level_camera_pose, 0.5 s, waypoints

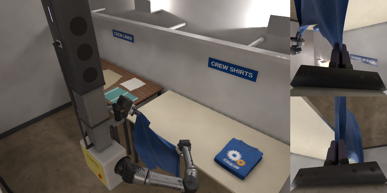R 197 1349 1182, -11 91 40, -91 8 -42, 5. L -136 1246 1575, 81 57 -11, 24 -15 96, 4. Base. Camera 1529, -4 55 83, 100 7 0
R549837545489591540409508458005 L466812644581557489524485596004 B500500500

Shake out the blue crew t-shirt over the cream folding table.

R548837543494591542411514456000 L466811648583556494525472593006
